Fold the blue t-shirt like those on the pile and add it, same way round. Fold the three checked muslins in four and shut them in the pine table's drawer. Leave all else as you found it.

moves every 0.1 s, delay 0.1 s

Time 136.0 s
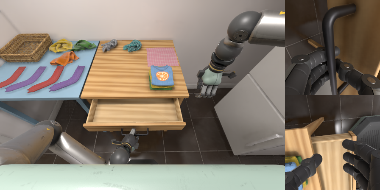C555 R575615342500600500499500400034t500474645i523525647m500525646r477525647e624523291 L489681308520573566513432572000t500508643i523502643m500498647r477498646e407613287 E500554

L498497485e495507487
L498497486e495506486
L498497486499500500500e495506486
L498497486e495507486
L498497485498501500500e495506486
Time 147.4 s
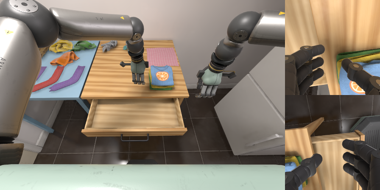C555 R575615342500600500499500400034t500474645i523525647m500525646r477525647e624523292 L498625374508600505515494599029t500524645i523478646m500478647r477478647e438529323 E500554

L488485496497491504500e509491498
L493490497498494503500e508497499
hold
L499499499
hold
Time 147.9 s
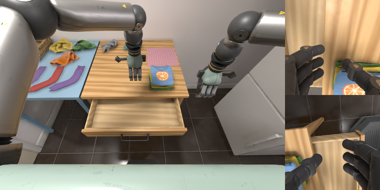C555 R575615342500600500499500400034t500474645i523525647m500525646r477525647e624523292 L493618373500600500500500600029t500524645i523478646m500478647r477478647e441524322 E500554

hold
hold
R490500511t500499500i500501499 L500499499i500499500r500499500
R481502524t500496500i500504499m500504500r500504500 L500499500t500503500i500495500m500496500r500495500
R477502530i500504500 L500500502t500506500i500493500m500493500r500493500
R477502530 L500500502m500494500
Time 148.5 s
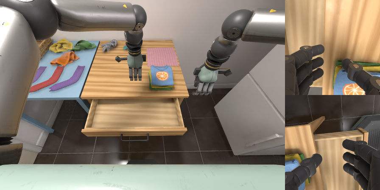C555 R571615348500600500499500400035t500473645i523526646m500526646r477526647e619523297 L493618373500600500500500600030t500525645i523477646m500477647r477477647e441524323 E500554

R478502528 L500499501
R479502527 L501499500
R478502528 L501499500r500499500
R477502528501499500500e466501521 L500499500
R478502528 L500499501
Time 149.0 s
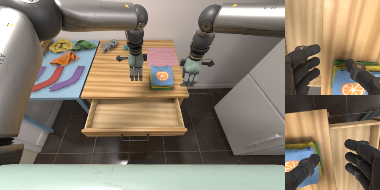C555 R559617364500600499499499400042t500470645i523529647m500529646r477529647e603523309 L494618374500600500500500600042t500530645i523471646m500471647r477471647e443525322 E500554

R480501526
R488501515 L500500500
R496500504 L500499499
hold
hold
